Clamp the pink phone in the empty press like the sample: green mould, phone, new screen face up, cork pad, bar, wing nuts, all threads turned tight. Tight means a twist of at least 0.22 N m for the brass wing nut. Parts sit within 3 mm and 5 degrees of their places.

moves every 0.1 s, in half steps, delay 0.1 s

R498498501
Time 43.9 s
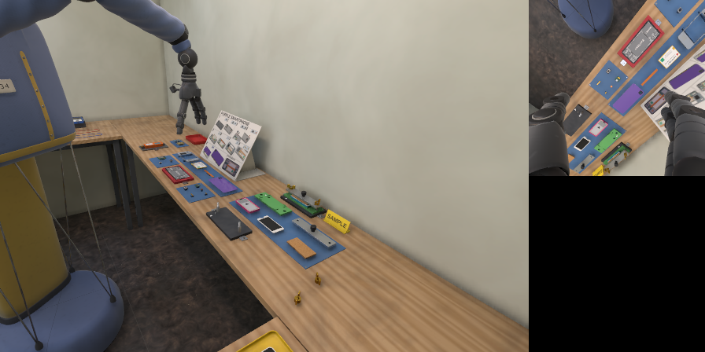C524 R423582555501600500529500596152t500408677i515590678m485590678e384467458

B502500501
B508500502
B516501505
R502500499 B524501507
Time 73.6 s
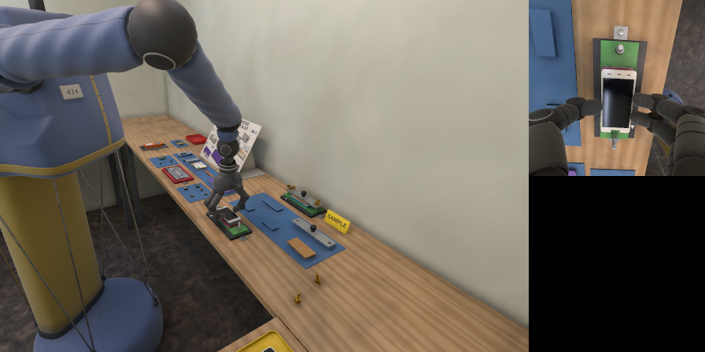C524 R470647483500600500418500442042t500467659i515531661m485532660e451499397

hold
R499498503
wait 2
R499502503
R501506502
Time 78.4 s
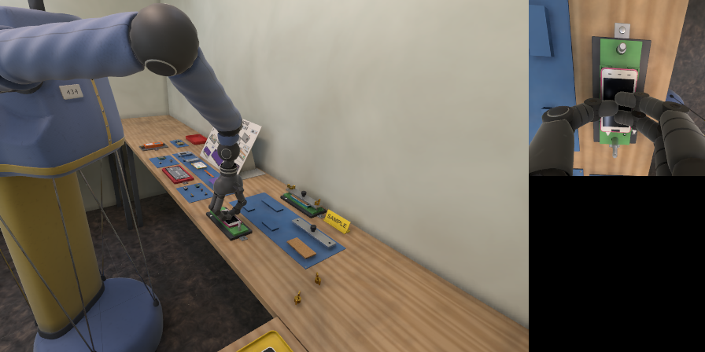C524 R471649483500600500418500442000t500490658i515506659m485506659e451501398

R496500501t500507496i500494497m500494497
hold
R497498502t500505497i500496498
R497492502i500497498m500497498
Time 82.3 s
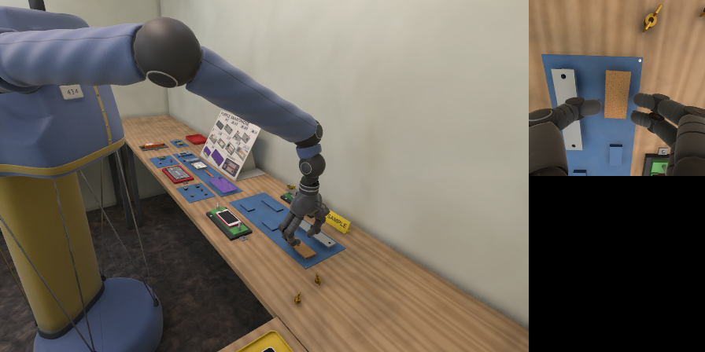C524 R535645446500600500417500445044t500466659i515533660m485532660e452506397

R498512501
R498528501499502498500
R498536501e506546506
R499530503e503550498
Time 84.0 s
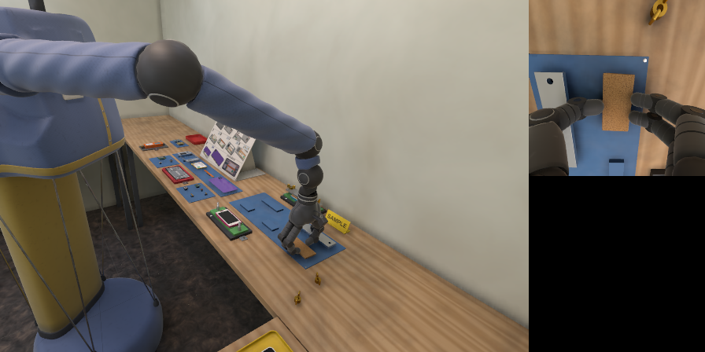C524 R535654446500600500416500446038t500469659i515530660m485530660e452515397

R497488502i500497499m500497499
R497474502t500504498
R495452503
R488436508
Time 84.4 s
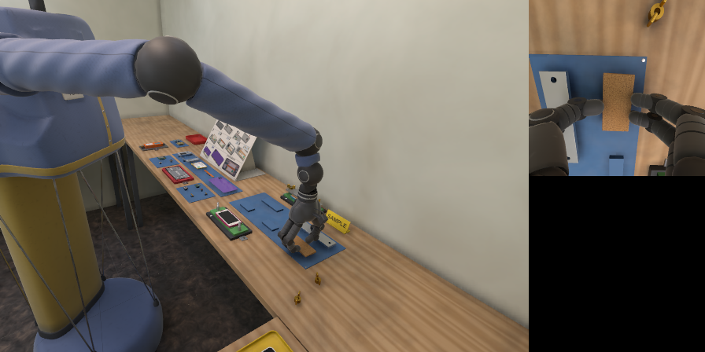C524 R535649446500600500416500445038t500469659i515530660m485530660e452512395

R462434522
R435446540
R413470550499498503500
R405488555e492488484
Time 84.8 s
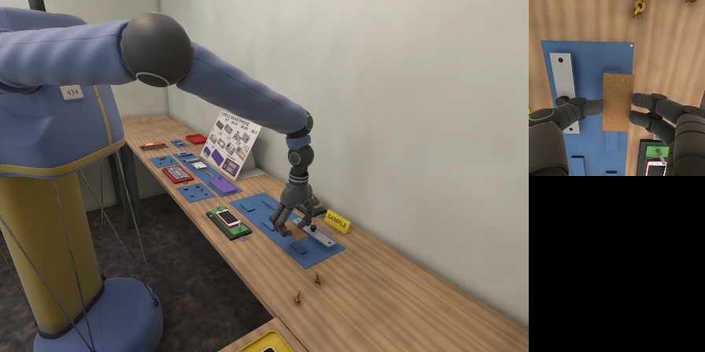C524 R523638453501600500417501445038t500469658i515530660m485530660e448504389

R401500557499498503500e495494489
R402500559e496498491
R402500559e497504492
R401500557501498502500e498508494
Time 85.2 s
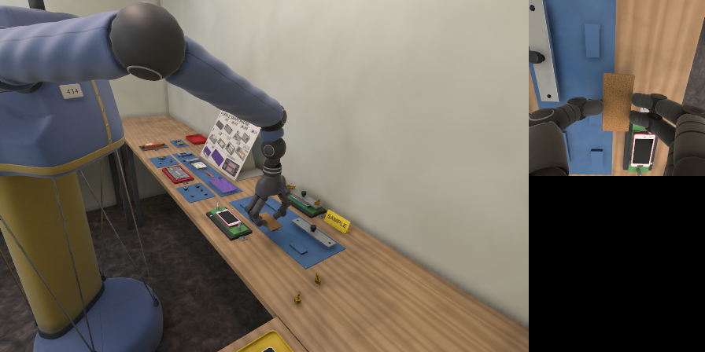C524 R503638465501600500417500444038t500469658i515530660m485530660e447502387

R401500557e501506502
R401500557499498503500
R402500559499498503500
R407502556
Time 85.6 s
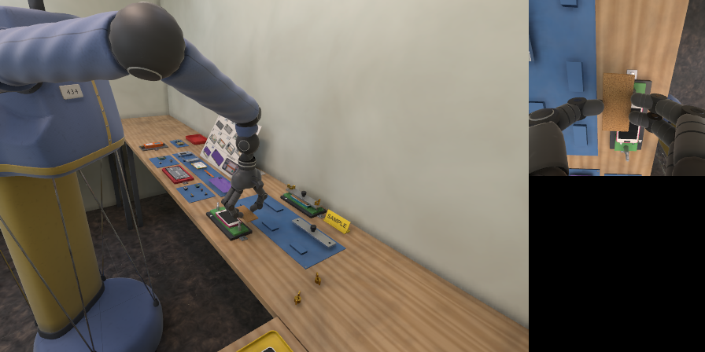C524 R482638476501600500418500443038t500469658i515530660m485530660e448503388

R426520544
R446534531e511528517
R470534517501498502500
R490520507
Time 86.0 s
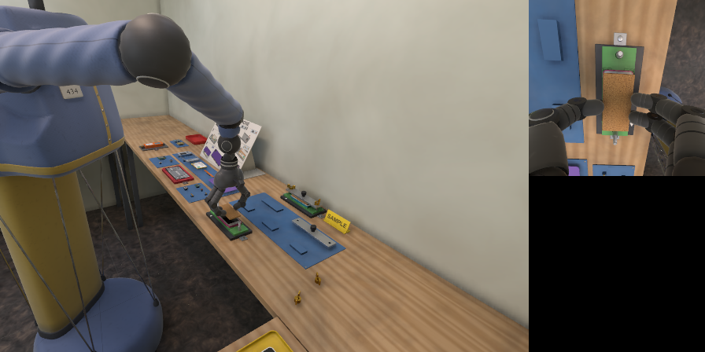C524 R470644483500600500418500442038t500469658i515530660m485530660e450507391

R498514501
R498508501
R499504503
R499500503
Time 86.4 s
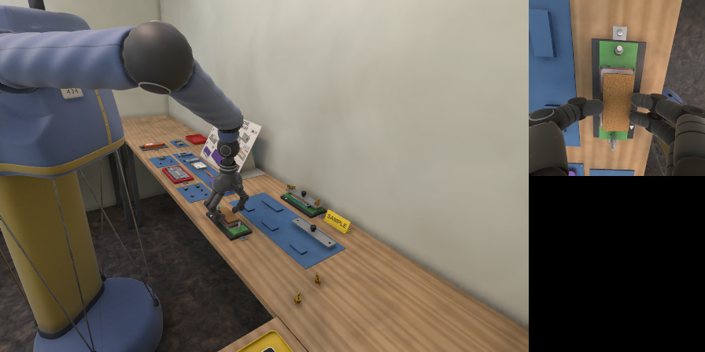C524 R470647483500600500418500442038t500469658i515530660m485530660e450509391

hold
hold
R501500502
R502504503
R501508504
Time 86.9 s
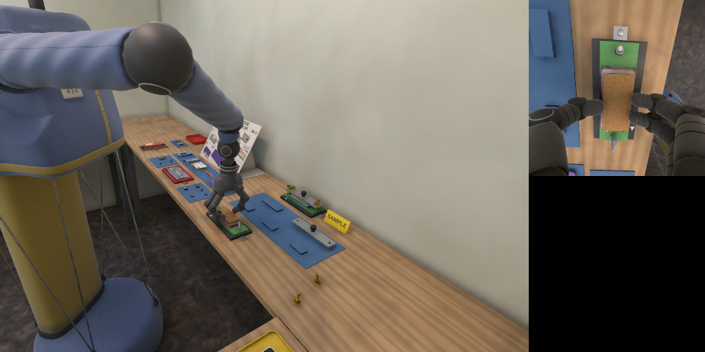C524 R471647483500600500418500442038t500469658i515530660m485530660e450509391

R499506503
R498502501
R498498501499500498500
hold
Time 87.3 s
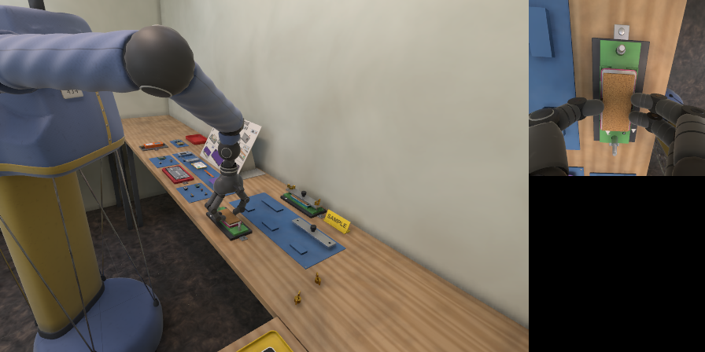C524 R471648483500600500418500442038t500469658i515530660m485530660e450510392

hold
Rt500503499i500498499
Rt500501500i500499500m500499500
Rt500499500i500501500m500501500
Rt500498500i500503500m500503500
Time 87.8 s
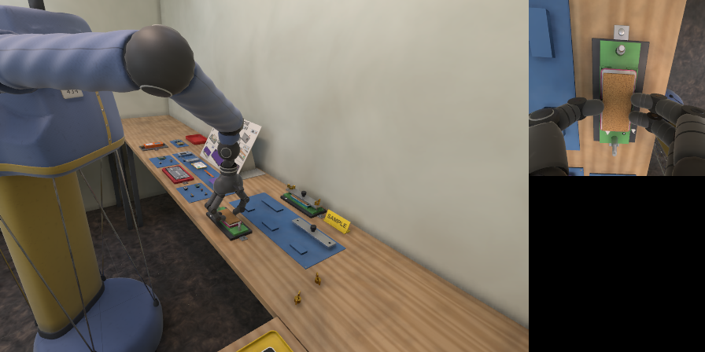C524 R471648483500600500418500442038t500469659i515530660m485530660e450510392

Rt500497500
Rt500497500
hold
Ri500501500m500501500
hold
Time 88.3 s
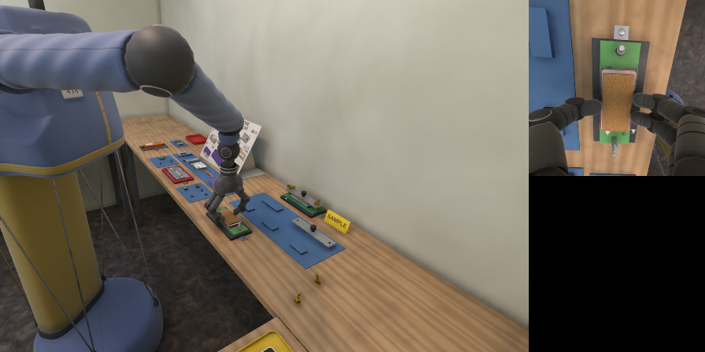C524 R471648483500600500418500442045t500466659i515533660m485533660e450510392

R499488503
R499474503
R497458502
R497448502
R498452501
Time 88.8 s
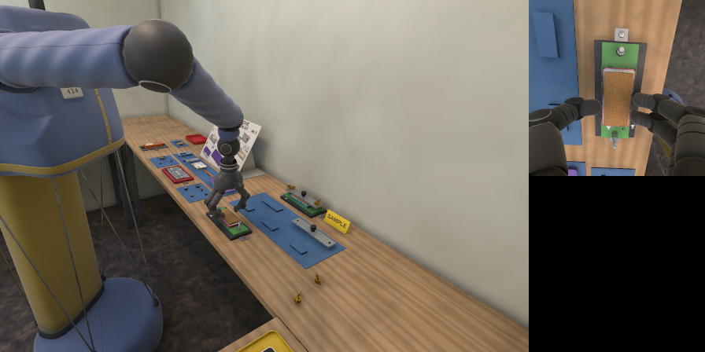C524 R471642483501600500418501442045t500465659i515533660m485533660e449505391

R499462503
R499480503
R499492503
hold
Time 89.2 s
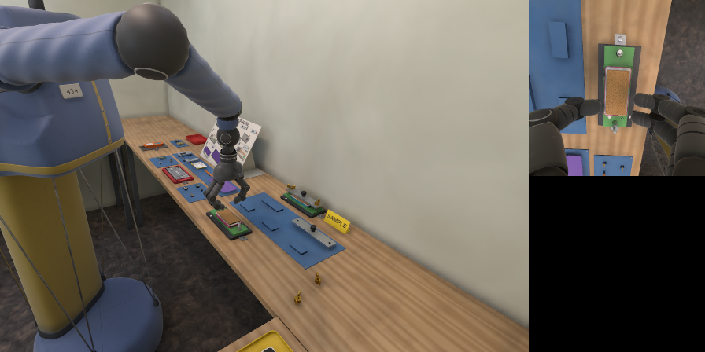C524 R471636483501600500419500442045t500465659i515533660m485533660e448502390

hold
Rt500498503i500502503m500502503
Rt500491510i500514512m500514512
Rt500466519i500535519m500535519
Rt500457516i500543515m500543515
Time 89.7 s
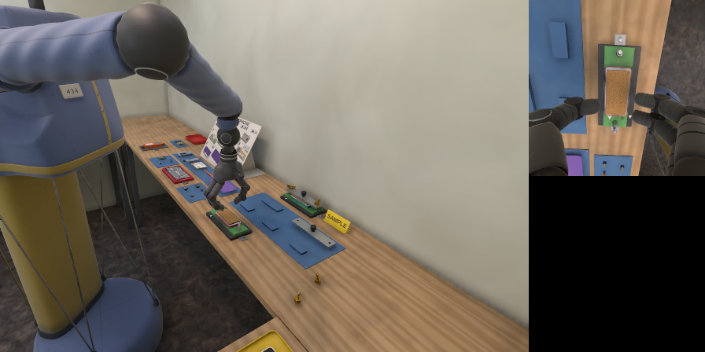C524 R471636483500600500419500442062t500459666i515543669m485543669e449502390

Rt500461507i500535506m500535506
hold
Rt500487497i500512498m500512498
Rt500493498
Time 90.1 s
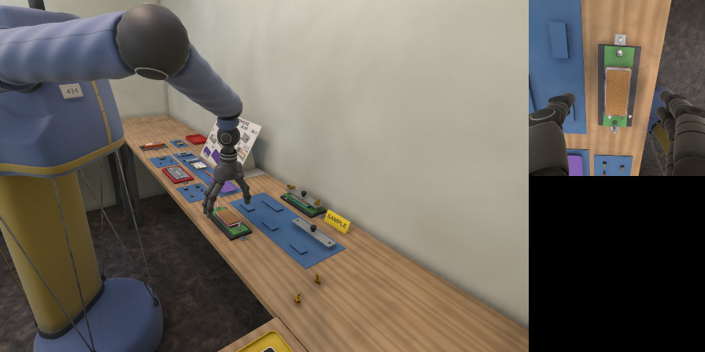C524 R471636483500600500419500442149t500414678i515585679m485585679e449502390

hold
Rt500499500i500500499m500500499
R513496498t500512500i500490500m500491500e501498504
R539496494i500488500m500488500e501494504
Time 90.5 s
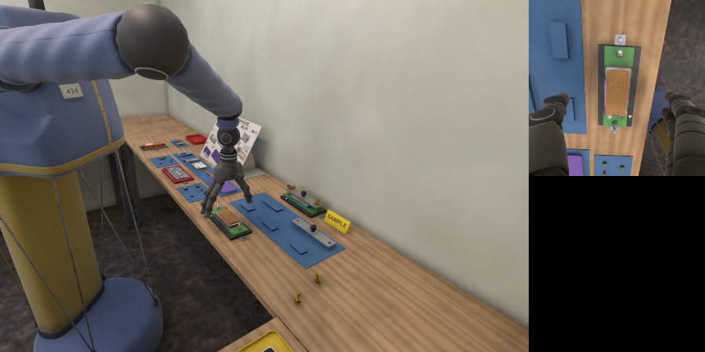C524 R471636483500600500419500442152t500409677i515589678m485589678e449502390

R567496489t500511499i500488500m500488500
R591494486t500508500i500489500m500489500
R606494483t500506500i500489500m500489500
R611494483t500505500i500489500m500489500
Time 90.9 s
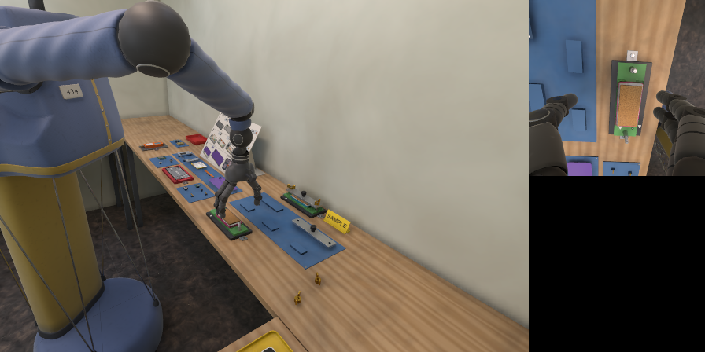C524 R487636480500600500419500442126t500424677i515572678m485573678e449501393

R611494483t500506500i500489500m500489500e511502528
R609492481t500507500i500488500m500489500e513502535
R609492481t500508500i500488500m500488500e516506542
R609492484t500509500i500488500m500488500
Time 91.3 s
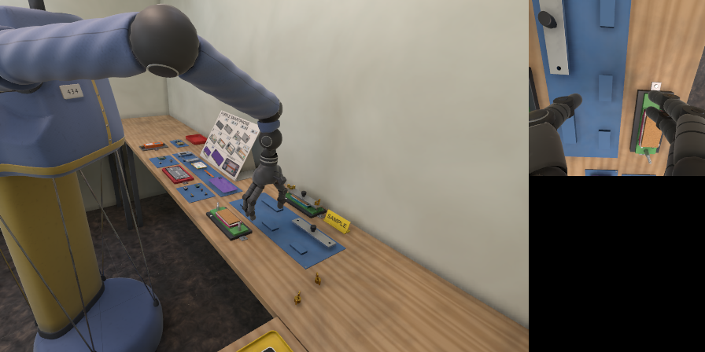C524 R510635476499600500418499442104t500432677i515558678m485559678e452502400

R611492483t500509500i500488500m500488500
R611494483t500509500i500488500m500488500
R606500483t500509500i500488500m500488500
R600508485499500496500t500509500i500490500m500489500
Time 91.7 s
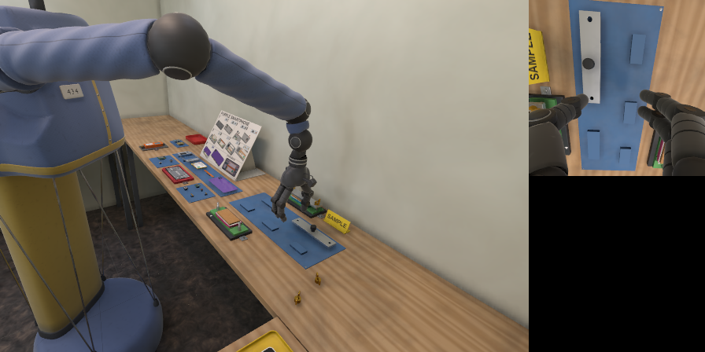C524 R534635472499600500418499442078t500443677i515544678m485544678e456505413

R576518488t500510500i500495500m500495500
R546524494t500511500i500496500m500496500
R518524498t500512500
R503516501t500502499i500497499m500497499
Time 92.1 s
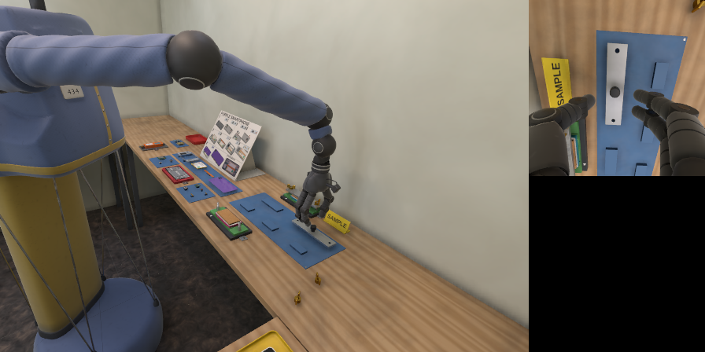C524 R548639469499600500418499442058t500456677i515536678m485536678e458512422

R497508502t500509498i500492498m500491498
R497502502t500503500i500498500m500498500
Rt500509499i500496500m500496500
Rt500501501i500504501m500504501
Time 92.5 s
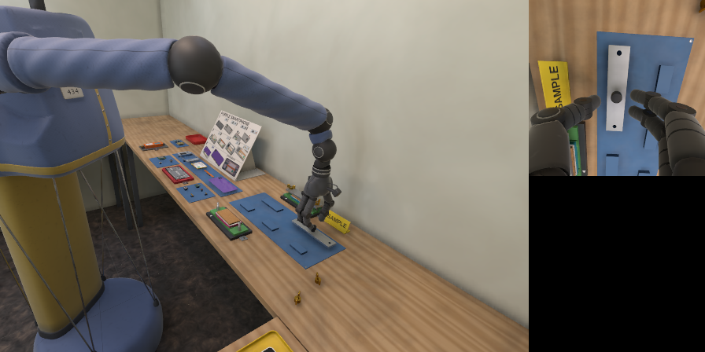C524 R549641469500600500418500442046t500463676i515531677m485531677e458513422

hold
R497508502
R497526499t500499500
R497538499
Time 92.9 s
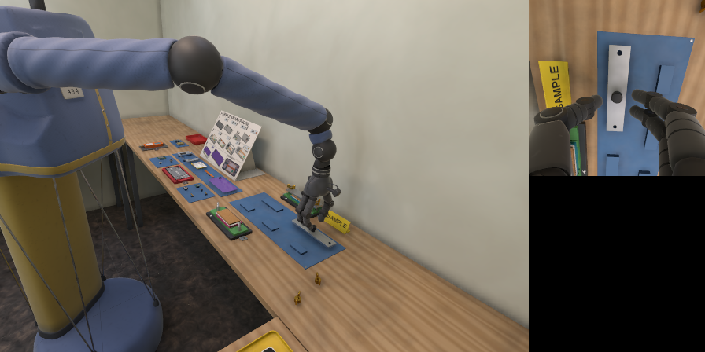C524 R549643469500600499418500442048t500464677i515534678m485534678e459514422

R498538501
R498528504
R497518502
R498508501
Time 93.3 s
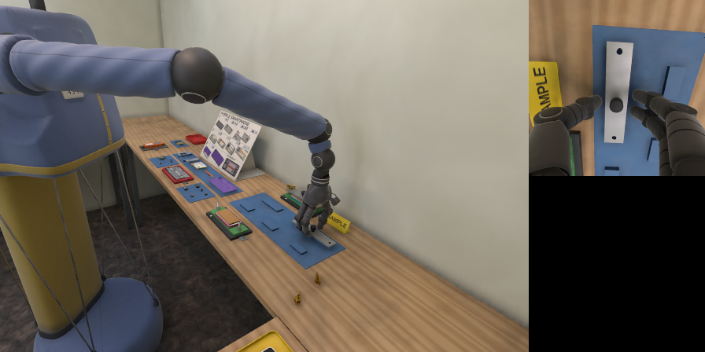C524 R549650469500600500418500442048t500464677i515534678m485534678e459519423

hold
hold
Rt500501500i500499500m500499500
Rt500505500i500495500m500495500
hold
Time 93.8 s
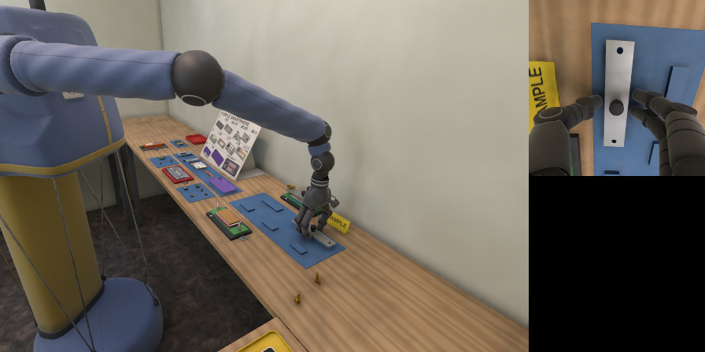C524 R549651469500600500418500442045t500465677i515533678m485533678e459520424

Rt500505500i500495500m500495500
Rt500505500i500495500m500495500
Rt500501500i500495500m500495500
Rt500504499i500497499m500497499
Rt500512496i500492497m500492497
Rt500520493i500488496m500487496
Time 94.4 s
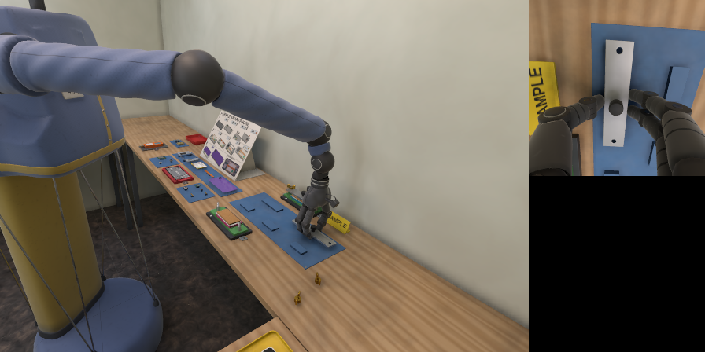C524 R549651469500600500418500442036t500469677i515528678m485528678e459520424

R497490502t500521493i500486496m500486496
R497480502m500485496
R497460502i500485496
R492440503
